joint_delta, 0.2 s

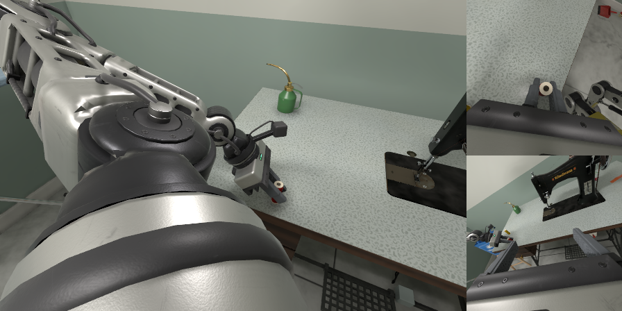R joints 31 37 -10 138 -105 75 16, 391 -82 238, 46 80 -38, 79 -57 -24, 110. L joints 69 120 -104 138 -93 22 -21, 279 347 30, 55 -33 -77, -51 -86 0, 19. Torso joints 297. Camera 69 79 420, 26 71 -66, 94 -35 0

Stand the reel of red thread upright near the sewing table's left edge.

L500500500500500500500481
